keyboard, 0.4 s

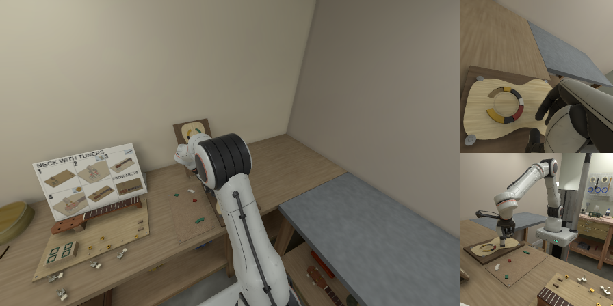R -70 679 573, -4 100 1, 98 4 -18, 8, tips 24 46 155, 25 88 157, 9 61 105, -14 57 94, -30 56 85. Base. Camera 725, 0 58 82, 100 0 0

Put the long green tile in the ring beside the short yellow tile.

> a50 f7 s72 k1 e21 l1 x1
